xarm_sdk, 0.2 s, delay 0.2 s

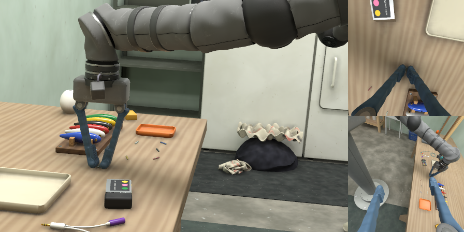R 396 -222 308, 2 79 -61, 91 24 34, 124. L 672 92 13, 0 0 -100, 100 -2 0, 5. Camera 439 1130 362, 9 -97 -23, -99 -10 6
right.set_servo_cartesian([396.1, -222.3, 307.7, 151.0, -45.4, 126.3])
right.set_gripper_position(850)
left.set_servo_cartesian([672.4, 91.7, 12.6, 179.9, -0.2, 88.8])
left.set_gripper_position(36)

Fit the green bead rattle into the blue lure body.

right.set_servo_cartesian([396.1, -222.1, 307.7, 151.0, -45.3, 126.2])
left.set_servo_cartesian([630.2, 93.2, 11.6, 180.0, 0.1, 88.5])
left.set_gripper_position(53)
